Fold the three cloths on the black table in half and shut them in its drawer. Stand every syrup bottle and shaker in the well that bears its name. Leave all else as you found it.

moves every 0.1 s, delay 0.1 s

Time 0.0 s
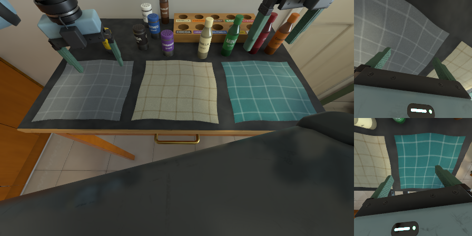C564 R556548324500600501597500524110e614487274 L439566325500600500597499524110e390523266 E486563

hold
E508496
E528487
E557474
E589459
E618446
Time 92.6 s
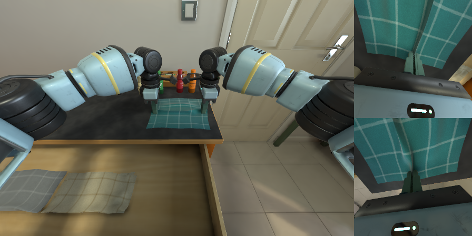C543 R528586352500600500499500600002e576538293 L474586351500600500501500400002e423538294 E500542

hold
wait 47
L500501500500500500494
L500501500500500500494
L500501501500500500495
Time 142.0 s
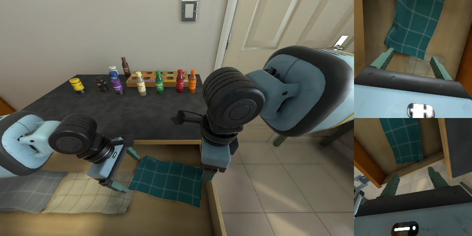C543 R517582288501600503521497598076e594525285 L460604292534594499490503401096e370550265 E500542

R494524494500501500503 L512498502502504511500
R496525494 L513499502502504512500
R496525495e495510505 L513499501502504513496
R496526495 L512499502502505513500
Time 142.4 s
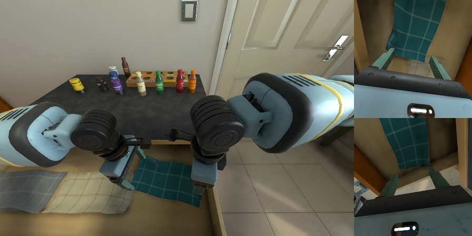C543 R514592285501600503523497597079e590530288 L465603293518598501484504401092e380548275 E500542

R497526495 L511502502502504512500
R498528497 L508511501501503508500e522497514
R498528498 L505519500
R499524499 L501519500500501501500
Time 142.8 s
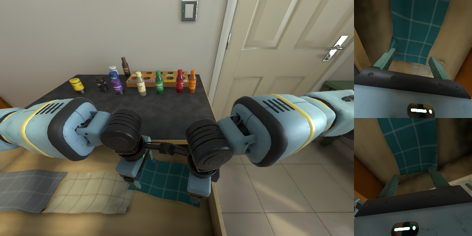C543 R512604283501600503523497597079e587536289 L470605294501600503478503403088e393545284 E500542

R500517500 L500515500
R500508500 L501508500
L500503500
R500500500
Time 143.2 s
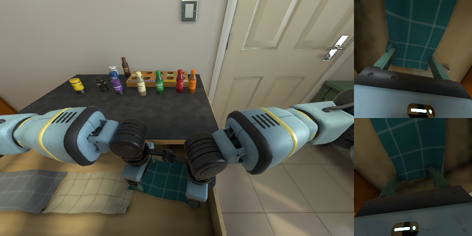C543 R512612283501600503523497597079e586541290 L471611294500600503477503403088e394548285 E500542

hold
R500501500 L500501500
R500505501 L500506500
R500509501 L500510500
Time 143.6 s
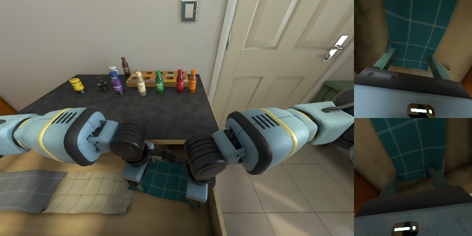C543 R512612283501600503523497597079e586541290 L470612294501600503477503403088e394548285 E500542

R500509500 L500509500
R500506500 L500507500
R500506500500500500497 L500506500
R500505500 L500504500
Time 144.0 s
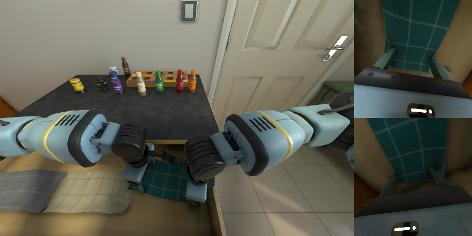C543 R512614284501600503523497597079e586542291 L470614294500600502477502403088e394550285 E500542

R501504500
R501503501 L500503500
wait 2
R501503500501500500503
hold
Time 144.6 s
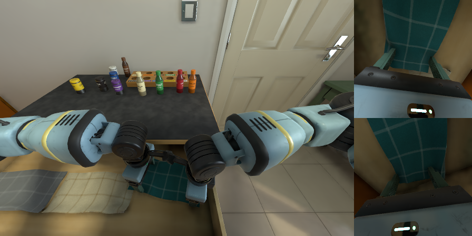C543 R512614283501600502523498597076e586543290 L470614294500600502477502403088e394550285 E500542

hold
R500504500500500499497
hold
R501503501501500500500
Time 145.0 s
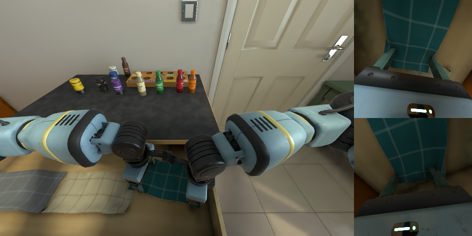C543 R512614283501600502523498597077e586543290 L470614294500600502477502403088e394550285 E500542

R501503501
hold
hold
R500503501501500499503
hold
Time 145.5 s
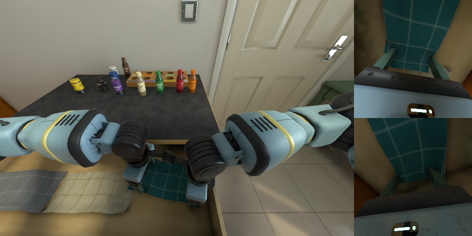C543 R512614283500600503523497597076e587543290 L470614294501600502477502403088e394550285 E500542

hold
R501504500500500500497
hold
hold
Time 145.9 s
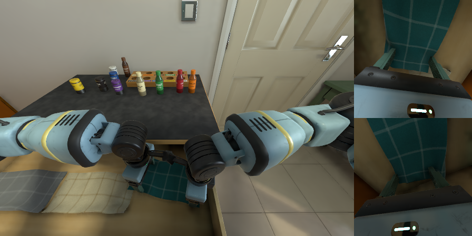C543 R512614283501600502523498597077e586543290 L470614294500600502477502403088e394550285 E500542

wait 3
R501503500501500500496 L500504500501500500494
R500503500 L500504499
R500503499501500499495 L500503499501500500493
R500504499 L499503498
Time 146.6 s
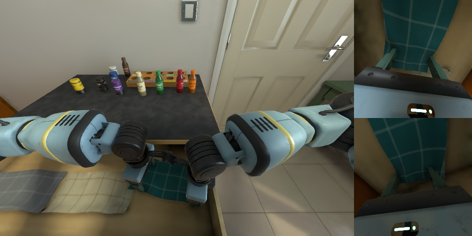C543 R512614283500600503523497597072e587543290 L470614294500600502477502403082e394550285 E500542

R500504498500500500497 L499503498501499500496
L499504498
R500503498500500500496 L499504498501500500495
R500503497 L499504497
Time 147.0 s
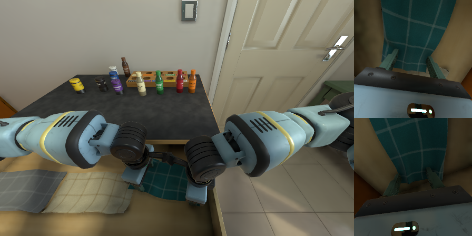C543 R512614283500600503523497597065e586543290 L470614293500600502477502403073e394550285 E500542

R500504498 L499503498
R500504498 L499504498
hold
hold
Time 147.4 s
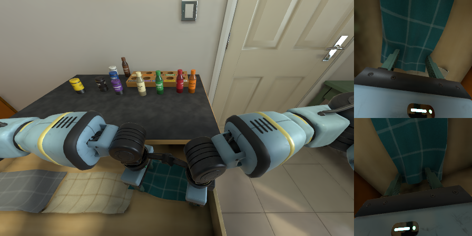C543 R512614282500600503523497597061e586543290 L470614292501600502477502403068e393550284 E500542

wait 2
L499503499
L499503499499500501500
L499504499
hold
L499503499500500500500
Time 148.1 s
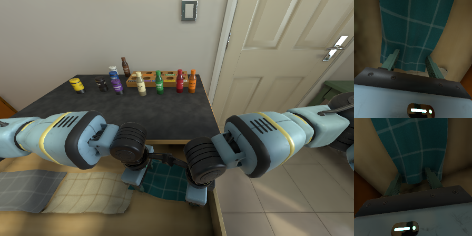C543 R512614282501600503523497597061e586543290 L470614292500600501477501403068e394550284 E500542

L499503499500500500495
L499504498
L499504498500500500496
L499504497
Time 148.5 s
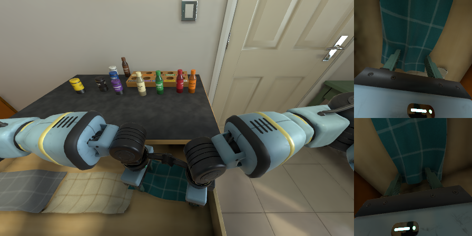C543 R512614282501600503523497597061e586543290 L470614291500600501477501403063e393550284 E500542

L499504497500500500496
L499503497
L499504497500500501496
L499504497
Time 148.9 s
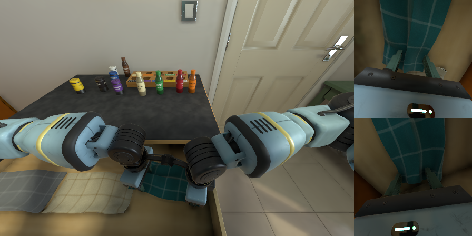C543 R512614282501600503523497597061e586543290 L470614291501600501477501403055e393550284 E500542

L499504497500500500500
hold
hold
hold
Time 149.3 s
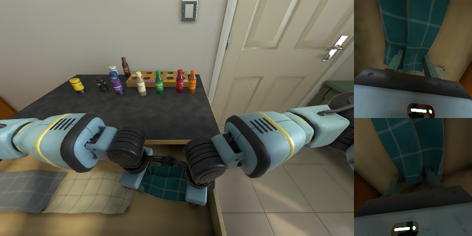C543 R512614282501600503523497597061e586543290 L470614290500600501477501403051e393550284 E500542

R500503499498500500500 L499503499498500501500
R500502499494500501500 L499502499494500502500
R500501499491500502500 L499502500492500502500
R500502499490500502500 L499503500491500502500
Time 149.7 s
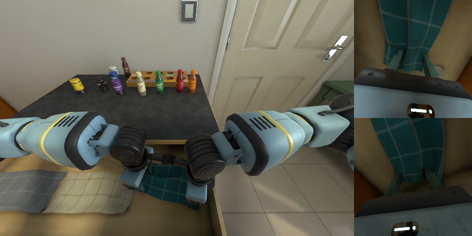C543 R512614282500600498523502597061e587543290 L470613290499600496477496403051e394550285 E500542

R500503500491500502494 L499504500492500502492
R500505501 L499505502495499501494
R501505502497500501494 L500505502497499501491
R501506503 L500505503
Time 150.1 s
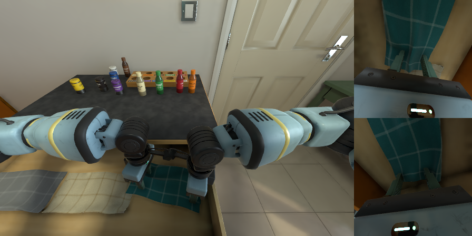C543 R512613283498599490523510597050e589545290 L470613290498599489477489403044e395550285 E500542

R501505502498500501495 L500505503498500501494
R501505503 L500504504
R501505502500500500500 L500504503500500500500
R501505502503500499500 L500505502503500499500
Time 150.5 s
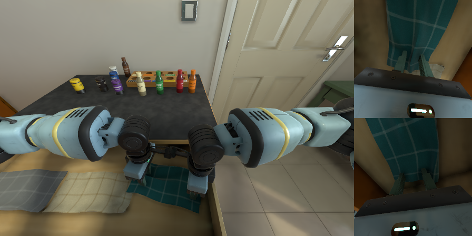C543 R512613284497599489522511597044e589545290 L470613292497599489477488403032e396550286 E500542

R501505500505500498500 L500505501505500498500
R501504500505500499500 L500504501506500499500
R501504500504500499500 L500504501505500499500
R501504500504500499500 L500503500504500499500
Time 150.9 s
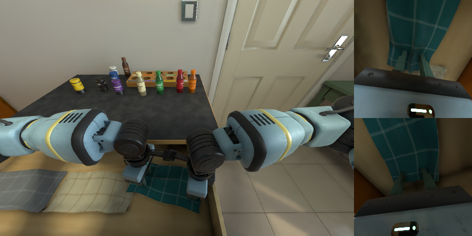C543 R512614284499600497523503597044e588544290 L470613292499600497477497403032e395550285 E500542

R501503500503500499500 L500503500503500499500
R501503500 L500503500
L500504500
R500504500
hold
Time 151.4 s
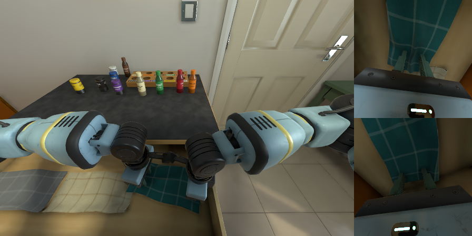C543 R512614284500600501523499597044e587544290 L470614292500600500477500403032e394551285 E500542

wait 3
L500504501500500500504
hold
L500504502500500500504
L500503503
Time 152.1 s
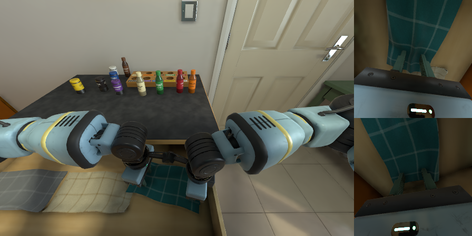C543 R512614284500600501523499597044e587544290 L470614292500600500477500403040e394551285 E500542

L500503503500500500504
L501504503
L501504503500500500504
L501503503
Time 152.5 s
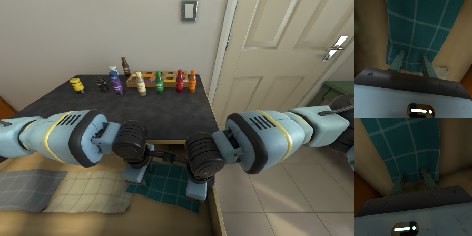C543 R512614284500600501523499597044e587544290 L470614293500600500477500403047e394551285 E500542

L500503502
L500504502
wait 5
R501498500 L500500502
R501491500 L500496502
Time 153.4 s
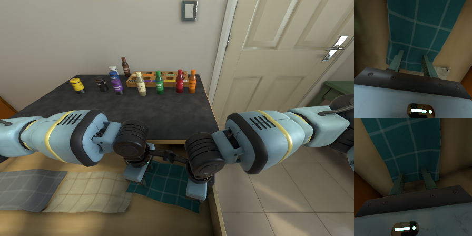C543 R512614284500600501523499597044e587544290 L471614294500600500477500403048e394551285 E500542

R500480501 L500490501
R500471501 L499485499500500499506
R502470502500498500500 L497486499500499497500
R504472505500495500503 L495489499500497494509
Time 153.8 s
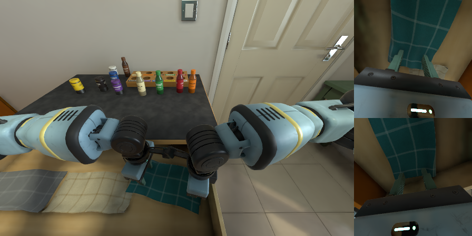C543 R512606284500600501523499597044e588539289 L470610294500600500477500403054e394549285 E500542

R506474507500493500500e508483495 L492493499499496490500
R506475508500492500500 L491496498498496488509
R506475509500492500500 L490497497498496488500
R508476510499492500503 L490497497499496488508
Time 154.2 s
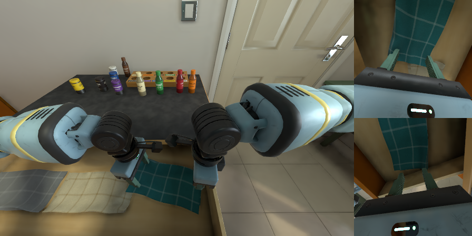C543 R515594286500600501513499599047e591533287 L467606293513599499482501402072e384549278 E500542

R509477510499492500500 L490497498499496488500
R511478510500493500500 L490498498499496488505
R514479512500495500500 L491500498499497489500
R518481514500498500504 L491502498499497491504
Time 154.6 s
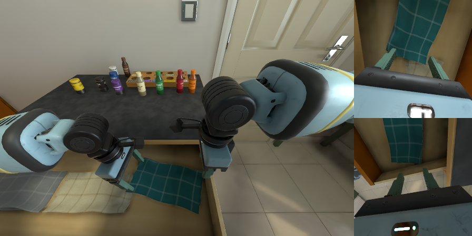C543 R519584291500600500502500600050e596529285 L463605292531595498488502401085e373552268 E500542

R521482515 L491503499498497492500
R522482515e515492489 L491503498499497492505
R522482515e517492488 L491503498499497492500
R522483515500500500503 L491503498499498492505
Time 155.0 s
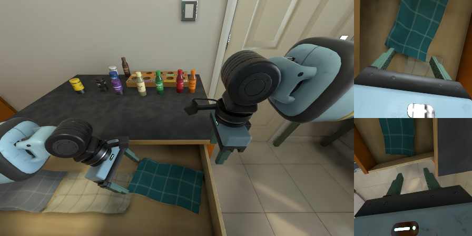C543 R527576297500600500500500600054e602526280 L459606292543590499493502400094e366554259 E500542

R523483515 L491503499499498492500
R523483515 L491503499499497492504
R522482514 L490503499499497492500
R521483514500500499503 L490503499499497493500
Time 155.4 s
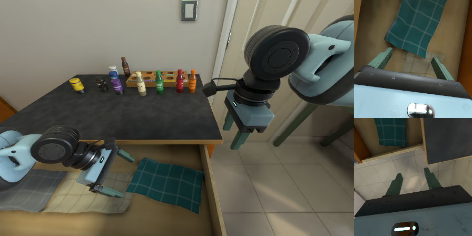C543 R537568303499600500500500600057e609525276 L455607291554584499497501400103e361555250 E500542

R517487512 L493502499499498494500
R512492508 L495501499500499496500
R506496504 L497501500500499498500
L499501500500499499503
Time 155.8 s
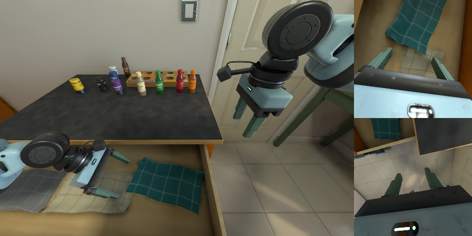C543 R544562308500600499500501600060e611524273 L452608290561579500500500400103e358555243 E500542

R500500500
R500500500
hold
hold
L501494500500501503494
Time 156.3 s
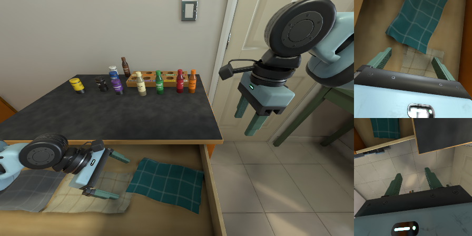C543 R545562308500600500500500600060e611524273 L451608290562579501501500400106e357555243 E500542

L502487501500501506481
L502478502500500510500e506488516
L502471503500500513485
L503468503500500515500
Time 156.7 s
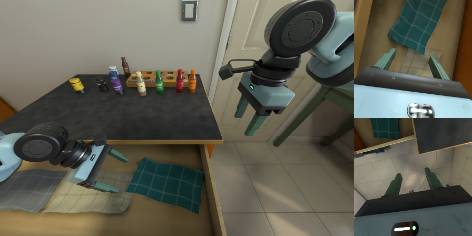C543 R545562308500600499500501600060e611523273 L452601291553585500500500400080e359552246 E500542

L505469505500500515491
L508472508500500514500
L510474511500500512492
L513476514500501512500
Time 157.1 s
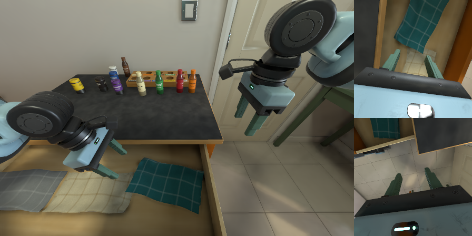C543 R545562308500600500500500600060e611523273 L455588293533594500500500400058e366546259 E500542

L515478517499501512492
L517479518499500512500e535478533
L517479518500500512493e536476529
L517478518501500511500
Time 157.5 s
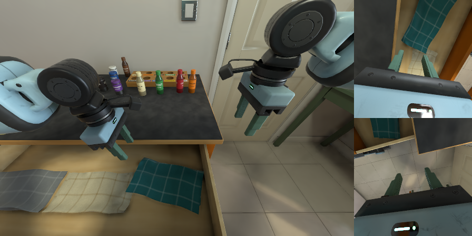C543 R545562308500600500500500600060e611524273 L461579301516599500500500400043e379538273 E500542

L516479517500500511496
L512483514500500509500
L509489510500500506500
L504495505500500503500
